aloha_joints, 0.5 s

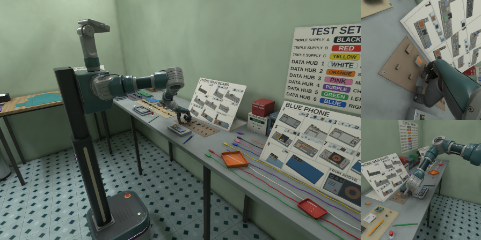R joints 98 34 -129 110 -140 77 -86, 543 -168 4, 0 -38 -92, 99 -11 5, 13, tips 17 27 106, 18 65 108, 7 44 74, -10 40 65, -21 39 59. Torso joints 693. Base. Camera -192 -1189 565, 51 76 -39, 82 -58 -5
[1.708, 0.592, -2.254, 1.917, -2.441, 1.335, -1.506, 0.14, 0.017, 0.027, 0.106, 0.018, 0.065, 0.108, 0.007, 0.044, 0.074, -0.010, 0.040, 0.065, -0.021, 0.039, 0.059, 0.693, 0.000, 0.000, 0.000]

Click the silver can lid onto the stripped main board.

[1.735, 0.589, -2.261, 1.929, -2.421, 1.336, -1.506, 0.10, 0.017, 0.029, 0.105, 0.017, 0.063, 0.107, 0.007, 0.044, 0.069, -0.010, 0.041, 0.062, -0.021, 0.040, 0.056, 0.695, 0.000, 0.000, 0.000]
